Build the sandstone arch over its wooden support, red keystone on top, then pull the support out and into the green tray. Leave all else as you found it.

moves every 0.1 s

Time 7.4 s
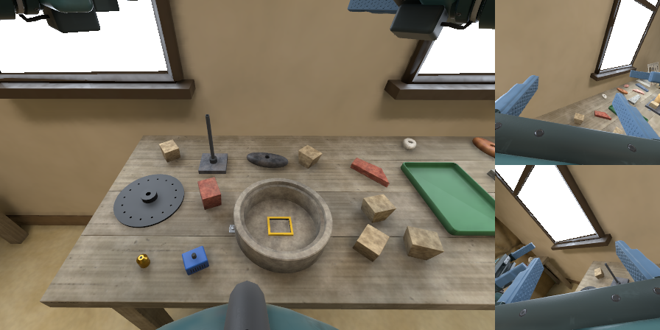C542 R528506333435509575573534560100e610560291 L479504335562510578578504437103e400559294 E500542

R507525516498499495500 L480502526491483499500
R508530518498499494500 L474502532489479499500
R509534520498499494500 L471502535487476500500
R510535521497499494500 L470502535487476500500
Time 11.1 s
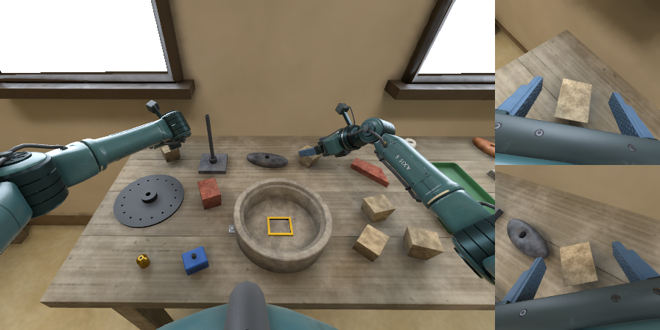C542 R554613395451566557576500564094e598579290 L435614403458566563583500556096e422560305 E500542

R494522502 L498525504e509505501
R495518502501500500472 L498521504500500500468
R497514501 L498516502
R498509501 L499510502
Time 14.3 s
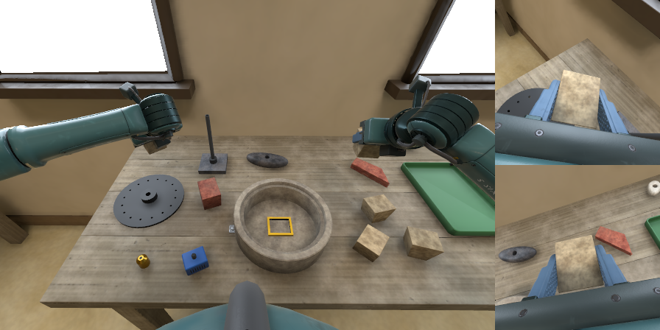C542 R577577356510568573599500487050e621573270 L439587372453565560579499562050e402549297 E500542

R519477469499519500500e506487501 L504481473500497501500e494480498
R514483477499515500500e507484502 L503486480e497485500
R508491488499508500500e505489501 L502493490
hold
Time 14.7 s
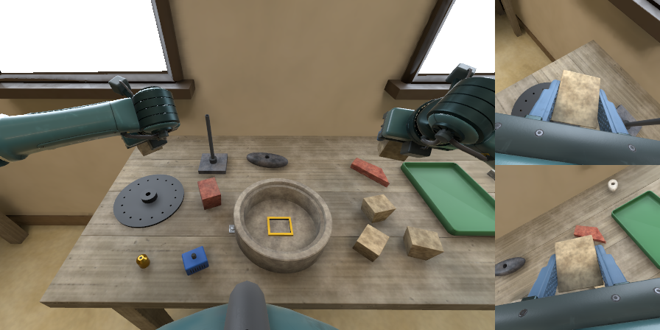C542 R583570347525568569594500466050e624567270 L440581364451564559577500564050e400543297 E500542

hold
R500499500
L500499499
hold
hold
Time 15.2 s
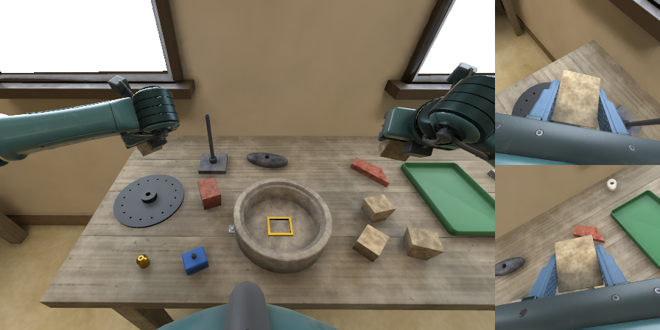C542 R583570346525568569594500466050e624567270 L440581363451565559577500564050e400543296 E500542

R500499499
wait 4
B499499500
B499497500
B500495500
B500494500
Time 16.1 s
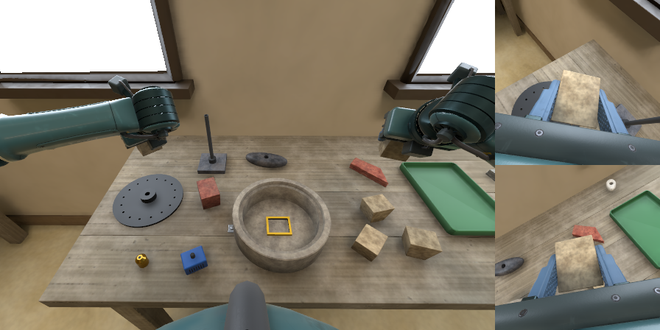C542 R583570346525568569594500466050e624567270 L440581364451565559577500564050e400543297 E500542

B500492500
B499491500
B499489500
B499488499
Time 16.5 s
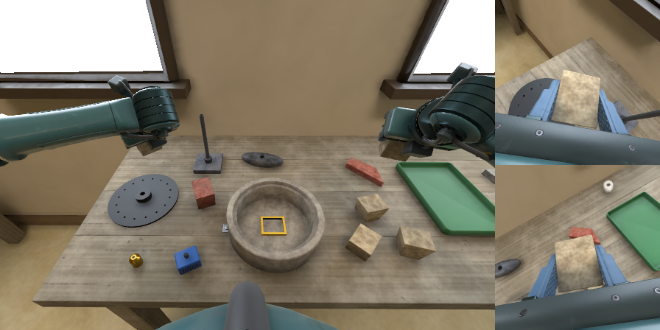C542 R583570346525568569594500466050e624567270 L440581364451565559577500564050e400543296 E500542

B500486499
B500484500
B499483500
B499482500
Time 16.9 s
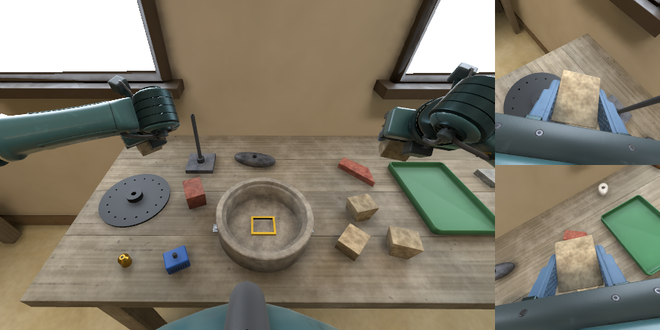C542 R583570346525569568594500466050e624567270 L440581363451565559577500564050e400543296 E500542

B499481499
B499479499
B499477499
B499476500
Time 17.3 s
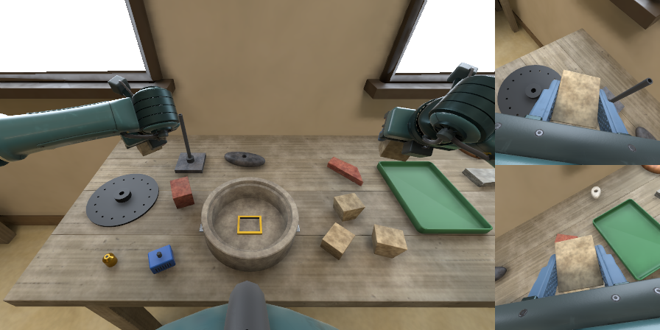C542 R583570346525568569594500466050e624567270 L440581364451565559577500564050e400543296 E500542

B499475500
B498474500
B498472499
B498471499
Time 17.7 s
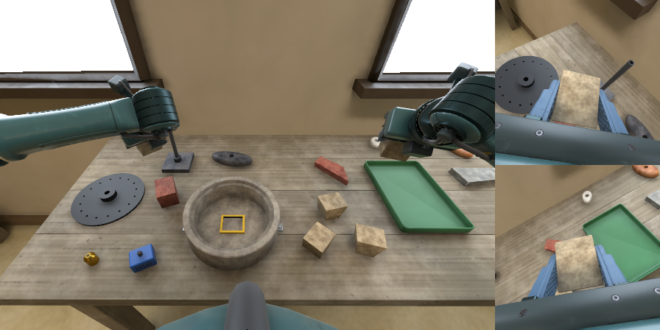C542 R583570346525568569594500466050e624567270 L440581364451565559577500564050e400543297 E500542

B499470499
B499469499
B499468499
B498467500
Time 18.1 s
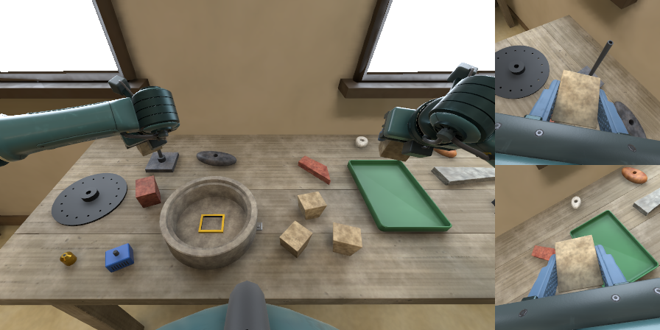C542 R583570346525568569594500466050e624567270 L440581363451565559577500564050e400543296 E500542

B498466500
B498465499
B498464499
B498464499
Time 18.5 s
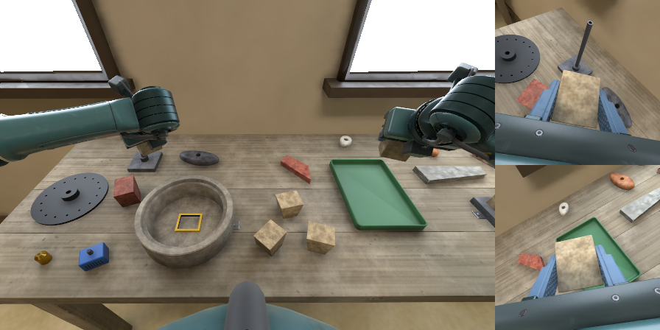C542 R583570346525568569594500466050e624567270 L440581363451565559577500564050e400543296 E500542

B498463499
B498462499
B498461499
B498460499
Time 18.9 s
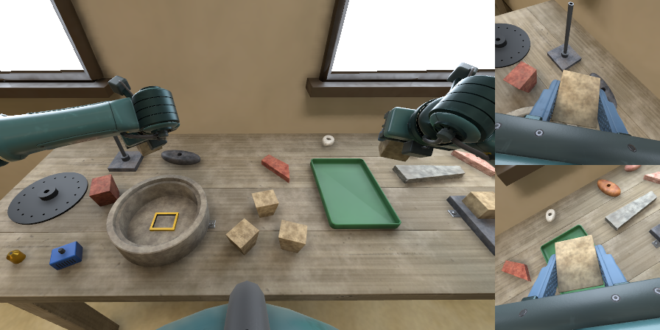C542 R583570346525568569594500466050e624567270 L440581363451565559577500564050e400543296 E500542

B498460499
B498460500
B498459500
B498458499
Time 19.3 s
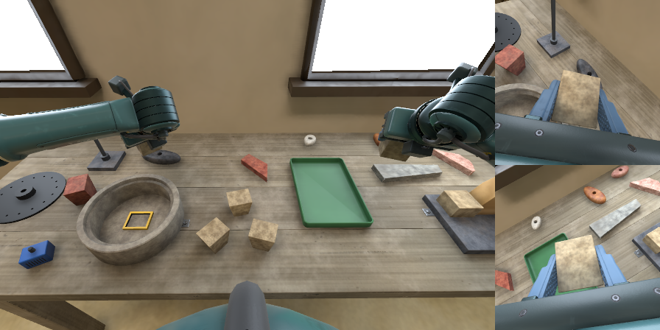C542 R583570346525568569594500466050e624567270 L440581364451565559577500564050e400543296 E500542

B498458499
B498458499
B498458499
B498459499
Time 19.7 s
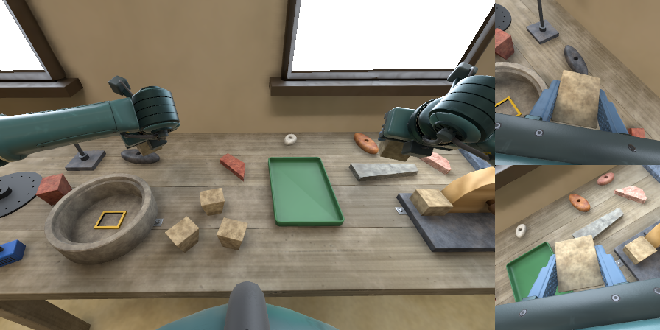C542 R583570346525568569594500466050e624567270 L440581363451565559577500564050e400543296 E500542

B498458499
B498458499
B498458499
B498458499
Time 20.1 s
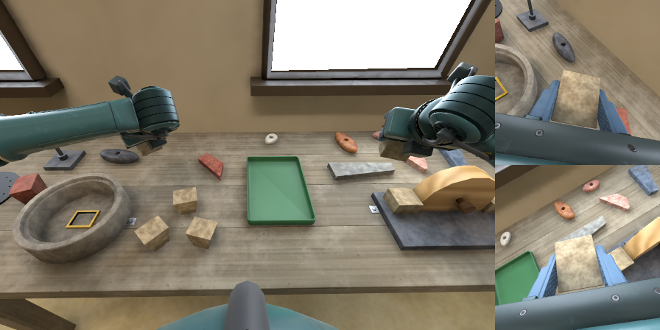C542 R583570346525568569594500466050e624567270 L440581363451565559577500564050e400543296 E500542

B498458499
B498459499
B498459499
B498459499
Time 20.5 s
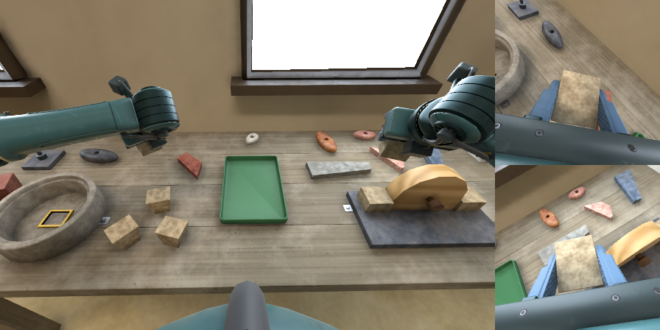C542 R583570346525568569594500466050e624567270 L440581363451565559577500564050e400543296 E500542

B498459499
B498460499
B498461499
B498461499
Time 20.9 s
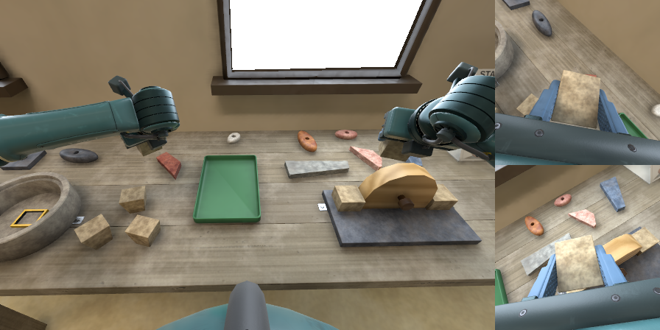C542 R583570346525568569594500466050e624567270 L440581363451564559577500564050e400543296 E500542

B498461499
B498462500
B498463500
B498464499
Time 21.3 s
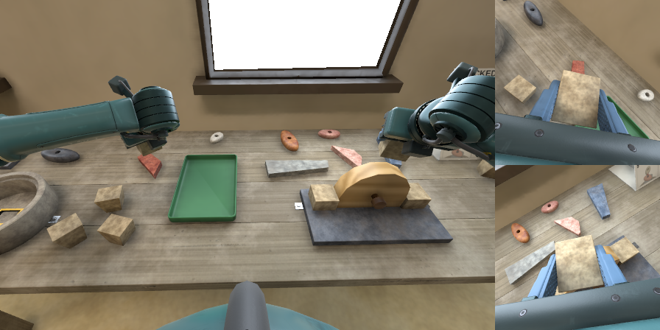C542 R583570346525568569594500466050e624567270 L440581363451565559577500564050e400543296 E500542

B498465499
B498466499
B498467499
B499468499
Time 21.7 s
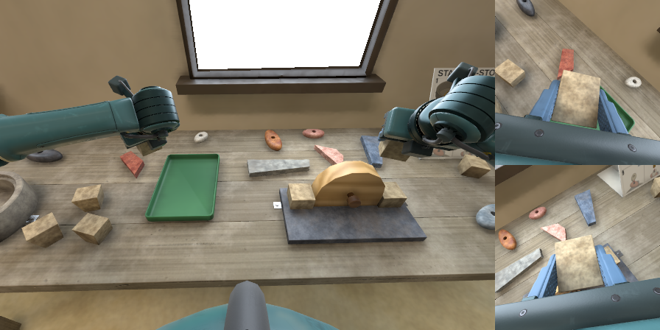C542 R583570346525568569594500466050e624567270 L440581363451565559577500564050e400543296 E500542

B499468500
B498470500
B498471499
B499472499
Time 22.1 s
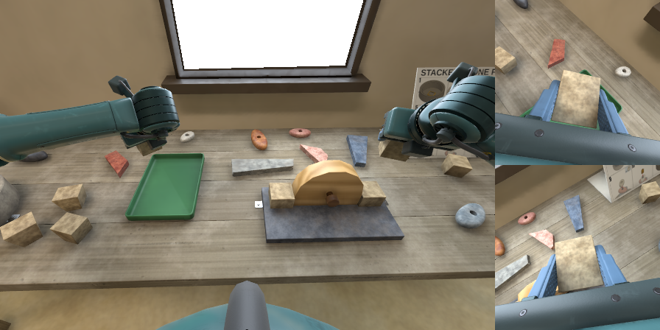C542 R583570346525568569594500466050e624567270 L440581364451565559577500564050e400543297 E500542

B499473499
B499474500
B499476500
B499477499
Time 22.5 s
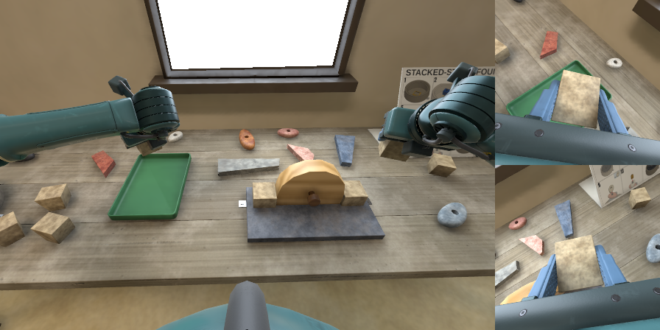C542 R583570346525568569594500466050e624567270 L440581364451564559577500564050e400543297 E500542

L500500500 B498478499
B499480500
B499481500
B499483499
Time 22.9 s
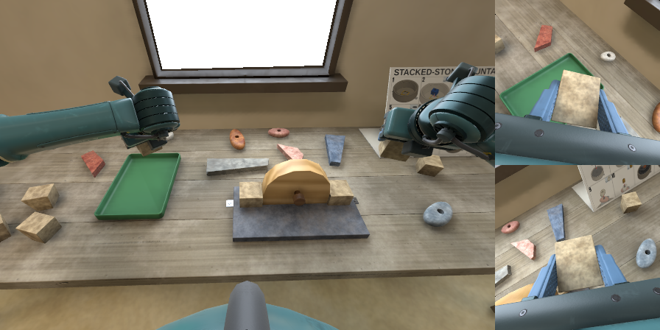C542 R583570346525568569594500466050e624567270 L440581364451564559577500564050e400543297 E500542

B499484499
B499486500
B499487500
B500488500
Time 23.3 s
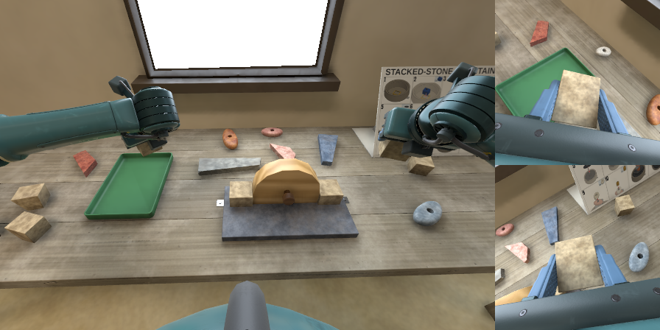C542 R583570346525568569594500466050e624567270 L440581364451565559577500564050e400543296 E500542

B500490500
B500492500
B499494500
B500495500
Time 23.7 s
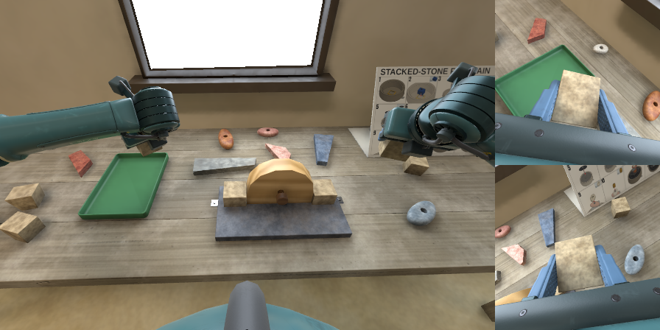C542 R583570346525568569594500466050e624567270 L440581364451565559577500564050e400543297 E500542

B500496500
hold
hold
hold
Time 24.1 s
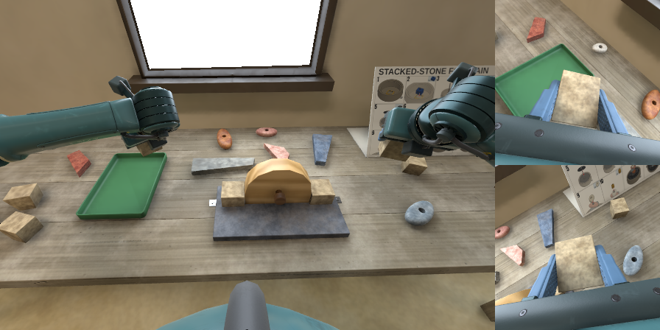C542 R583570346525568569594500466050e624567270 L440581364451565559577500564050e400543297 E500542

hold
hold
R504503504497504503500e500496504 L505502498497497497500e505495504
R509507508493508505500e499491508 L510505495493494494500e510492507
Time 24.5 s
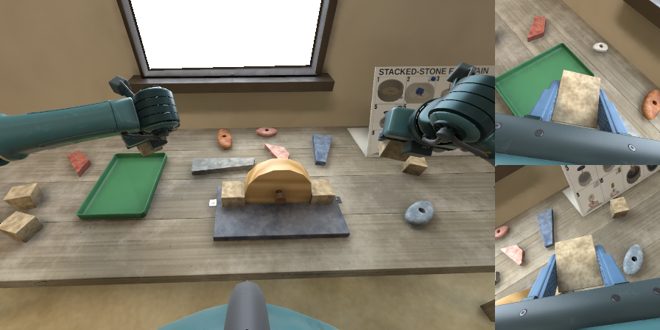C542 R584570347525570567593501464050e624567271 L441581363452566557576500565050e401542297 E500542

R515512514489512508500e497489512 L516508494490491490500e515495510
R518515517487515511500e494490515 L520510492488488487500
R519516519485517512500e492489518 L523512491487487485500
R519516519484517512500e490488520 L525511491487487484500e517498511
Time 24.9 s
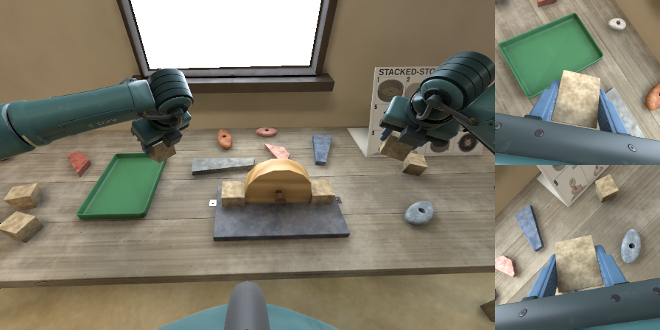C542 R591577354526585547583505445050e621562277 L449586360457582537564500576050e408543301 E500542

R519516519484518512500e488488521 L525511491488487483500e514497508
R518516518485518512500e485490522 L525509492489486483500
R512515516486517513500 L525511492489486482500
R504515511487517514500e483493520 L525510492490487481500
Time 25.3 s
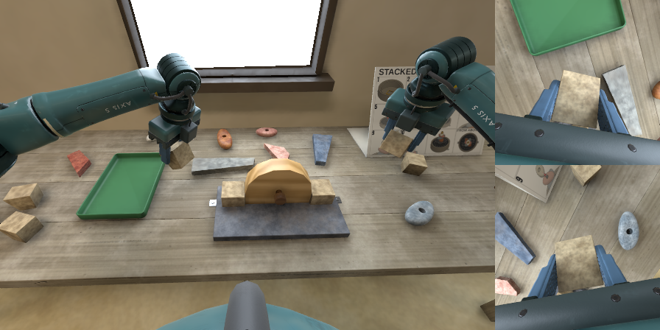C542 R597584362517597519566503425050e615558286 L459591357474596514547500588050e413544304 E500542

R490515503489517515500e488493514 L526510492492487481500
R476514496491517516500e493497507 L526508493493487481500
R465514490493517518500e497502503 L527508493493486480500
R459513488493518519500e500505498 L526508494494486480500
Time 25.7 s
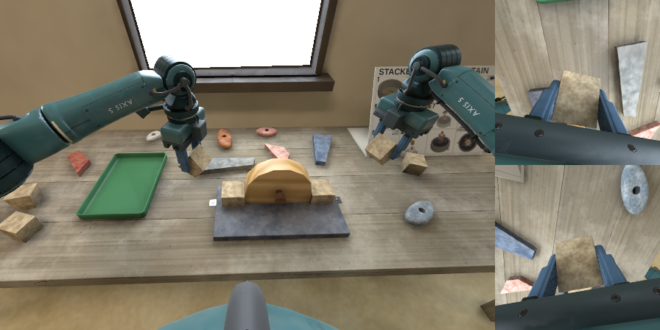C542 R589591361496600503544504410050e611557290 L471595354501600500528500596050e414550304 E500542

R457514486493518519500e501511495 L526508495496487480500
R457513487494517520500 L526508495497487479500
R457513487494516519500 L526507496498487479500
R460511488494516518500 L524506496498487481500
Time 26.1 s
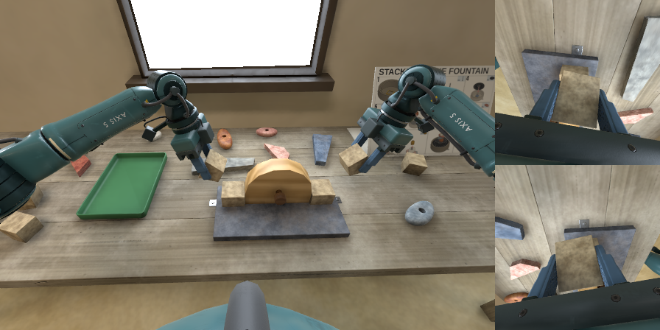C542 R571597356469595498518503402050e611563288 L482599352531595498509500600050e412558301 E500542

R467509490495513515500 L519504497499490484500
R477506494497509511500 L514502498500493489500
R488502497499505506500 L508500499500496494500
R496500498 L502500500
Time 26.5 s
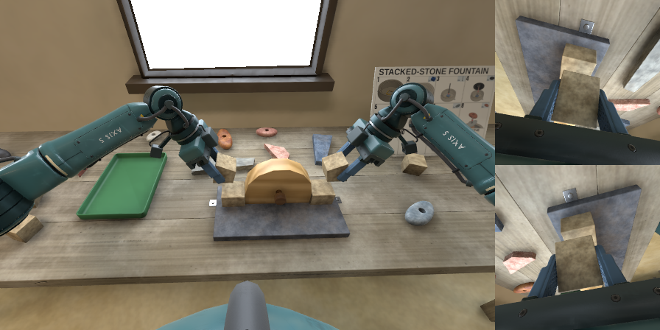C542 R560600353454589498503500400050e611569285 L488600351547588501497501600050e410563298 E500542

hold
hold
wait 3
R501499501
hold
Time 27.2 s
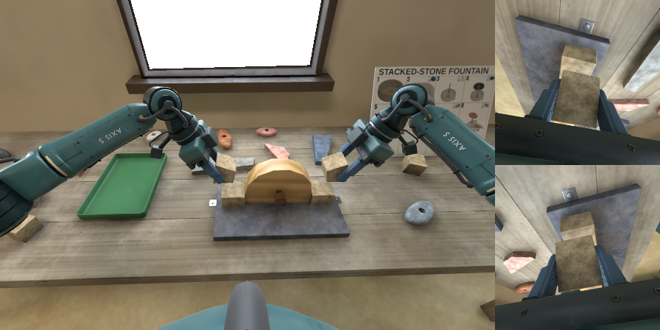C542 R560600353454589499503500400050e611569285 L488600351547588501497501600050e409564298 E500542

R500499500
hold
hold
R497503499 L503504499
R493508498 L506509498
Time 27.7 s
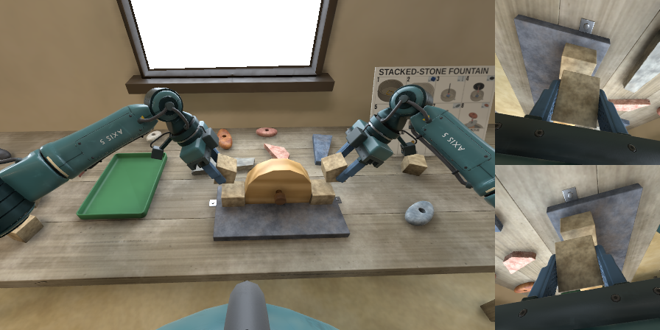C542 R560601353454589499503500400050e611569285 L489602351547588501497501600050e410564298 E500542

R489513496499499500500 L509515498
R487515496 L511517498
R487514497 L512517498500500500500
R489512497 L509514498
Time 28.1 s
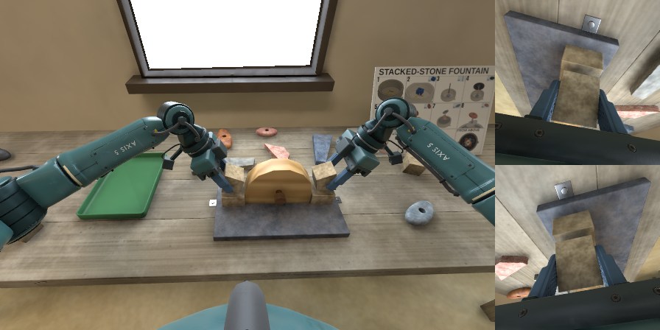C542 R554608351454589498504499400050e610572285 L493609350547588501497501600050e413567299 E500542

R492509498 L507509499
R495506499 L505506499
R497503500 L503504500
R498501500 L502502500
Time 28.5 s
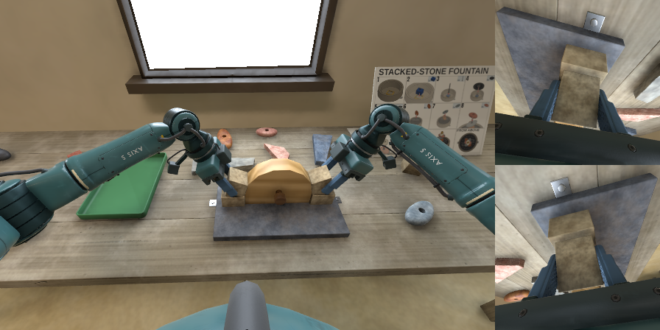C542 R552610351454589498504499400050e609574285 L495612350547588501497501600050e414569299 E500542

R498501499
L501501500
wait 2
R499502500500500500510 L501501500500500501510
hold
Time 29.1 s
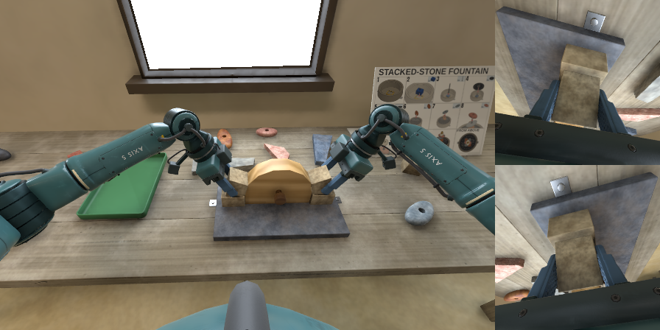C542 R552610351453588498504499400055e609574285 L496612350547588501497501600054e415569299 E500542

R500501500
hold
R503495500500500499536 L496496500500500500536
R509488500 L490487500
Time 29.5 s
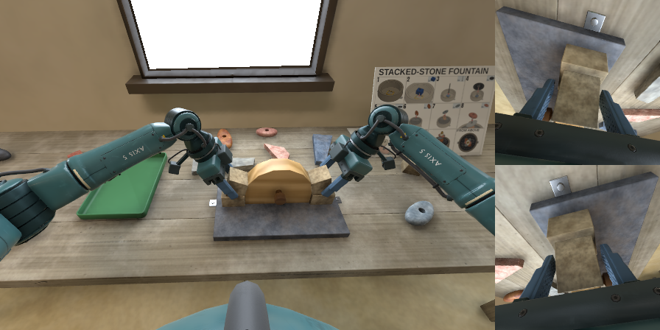C542 R552610351454589498504499400069e609574285 L495611350546589501497501600069e414568299 E500542

R516480501500499499500 L481478499500500501500
R523475502500498499500 L471474497500501503500
R528477503501496496500 L462478494500502506500
R532483505502493491500 L455485492501502510500
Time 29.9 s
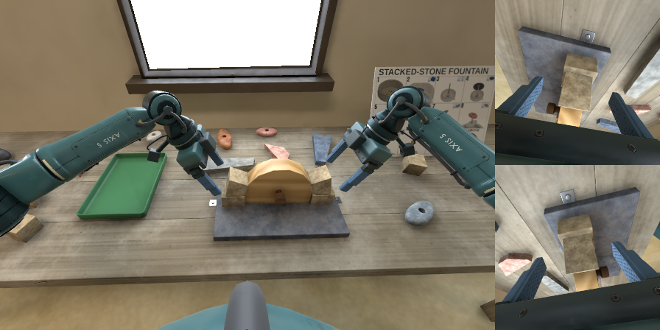C542 R561601352456590497507500400096e612568285 L484602349542591501498500600096e407563297 E500542

R534491508502489487500 L449492491501503513500
R536497510503486484500 L446499490501503515500
R537501512504485483500 L445501489501503516500
R538502512504485482500 L444501488501503517500
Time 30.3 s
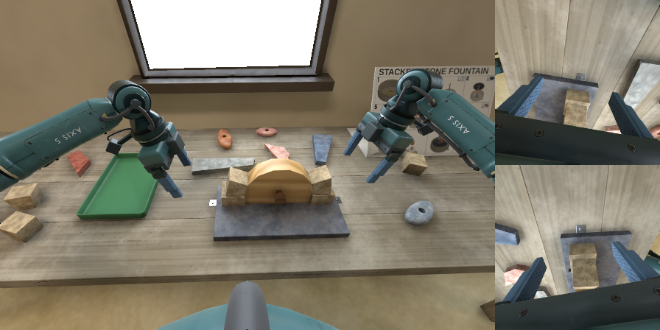C542 R577599356477597495525501403096e611562289 L461600344523597501502498600096e396557291 E500542

R538502512505485482500 L443501489500504518500
R536503513506485483500 L444501490500504517500
R537505514507485483500 L444500489501503517500
R537507514508485484500 L444500488501503517500
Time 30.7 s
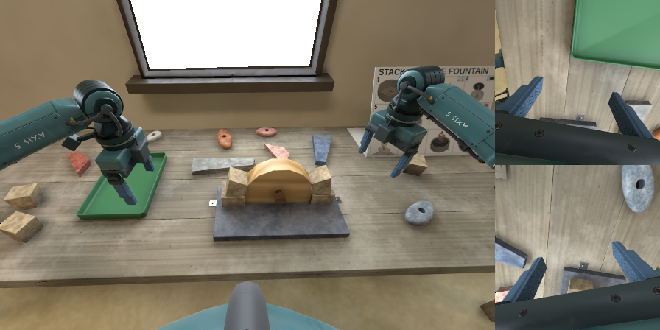C542 R592600362503600501547500411096e612558290 L437600340498600502508498600096e388553284 E500542

R537507514509485485500 L444500489501503517500
R536507515510485485500 L445499490501503517500
R536507515511485485500 L444499489501504517500
R536506516512485486500 L444500489501504517500
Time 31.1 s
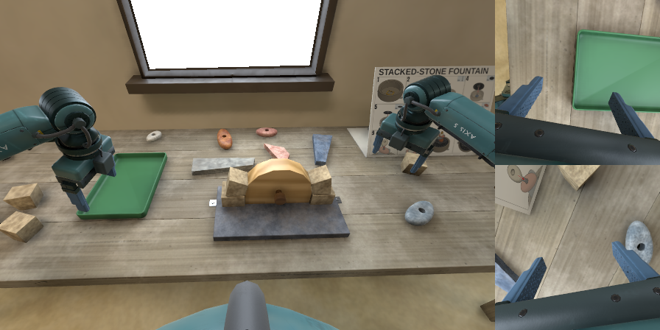C542 R608604368522596518565499424096e616557286 L413600335474596505514499599096e380550274 E500542

R536505516513485487500 L445503489501503517500
R535506516514484488500 L446506490502503517500
R534506516514484489500 L446509490503503516500
R533504516514485490500 L447511491503503516500
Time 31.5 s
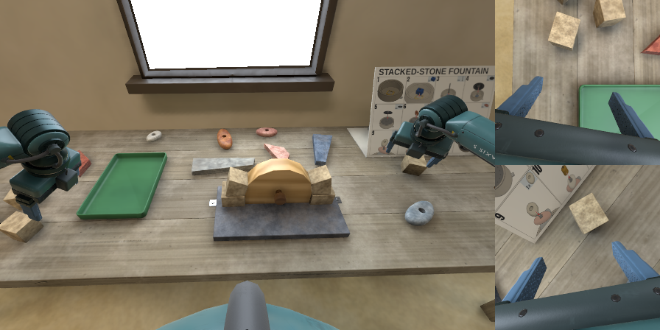C542 R623606375531585542581499441096e622558278 L390602331452587510519500598096e375549263 E500542

R531504515515485491500 L449513491503503516500
R530504515515486492500 L451513491503503515500
R527504513514488493500 L457510492503503513500
R521502510511490495500 L466508494503503510500
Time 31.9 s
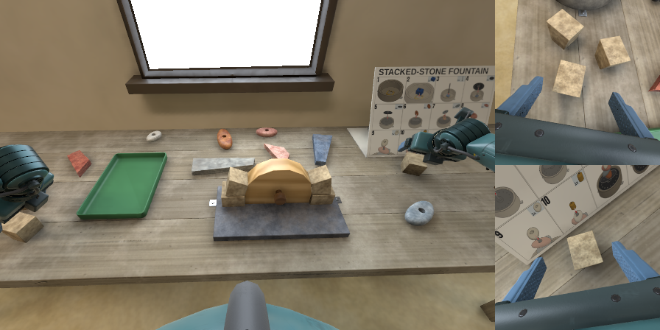C542 R635608381530570565591499459096e626560271 L369607327435574516524500597096e371548254 E500542

R513501506507494497500 L479505496502502506500
L491502498
R501501501501499500500 L498500500500500501500
hold
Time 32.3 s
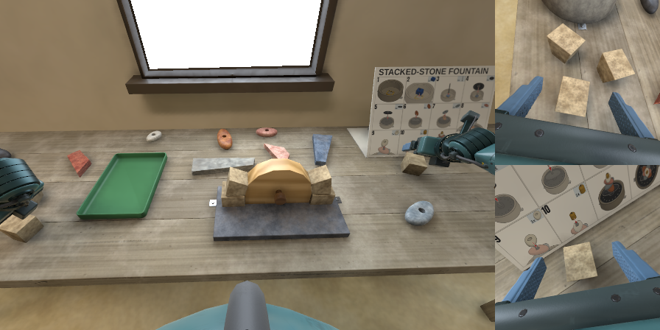C542 R639608383528565571593499464096e627560270 L364609326431570518526500597096e371547251 E500542

hold
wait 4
R499500500
hold
hold
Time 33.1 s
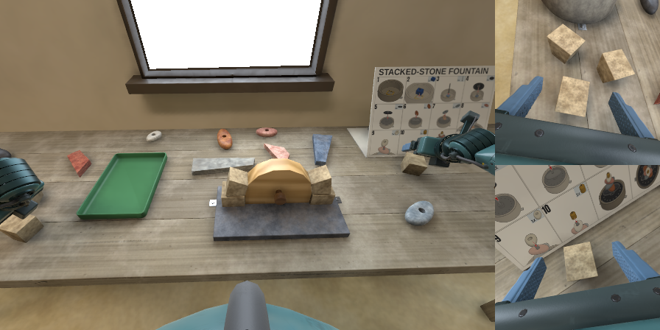C542 R638608383527565571593499464096e627560270 L364609326431570518526500597096e371548251 E500542

hold
L499507500
L497514501
L495521501
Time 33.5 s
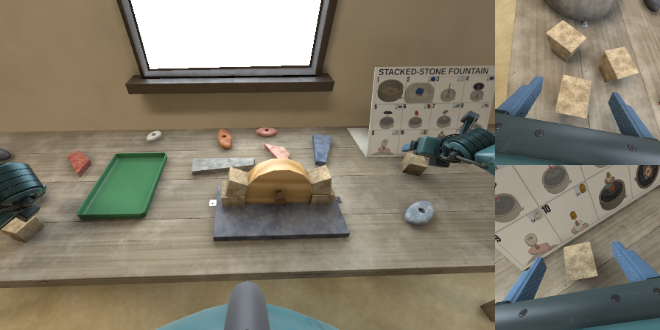C542 R638608383527565571593499464096e627560270 L363612327431570518526500597096e371548252 E500542

L494524501500500500482e502503507
L494524501
L494520502500500499469
L496515500
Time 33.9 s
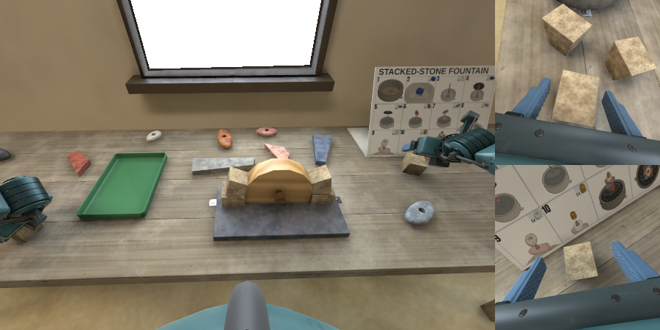C542 R638608383527565571593499464096e627560270 L360622327432571518525500597071e372550255 E500542

L498509500
L499504500
hold
hold
L500500500500500500460
